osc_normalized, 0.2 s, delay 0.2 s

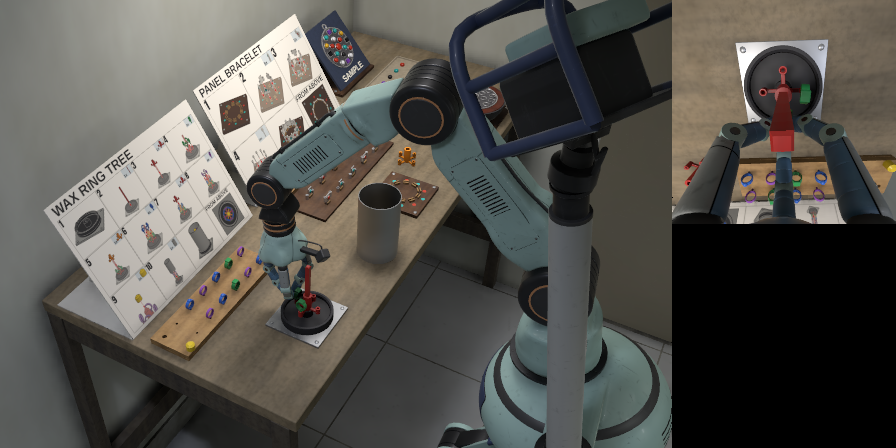R 449 27 62, -11 2 -99, 61 79 -5, 6, tips 0 -11 147, 9 5 146, -10 5 146. Base. Camera -63 1022 1186, 29 -70 -65, -92 -39 1

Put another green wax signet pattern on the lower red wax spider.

[0.070, -0.008, 0.058, -0.006, -0.004, -0.063, 0.77, 0.000, -0.031, 0.000, 0.028, 0.015, -0.001, -0.028, 0.015, -0.001, 0.000, 0.000, 0.000]
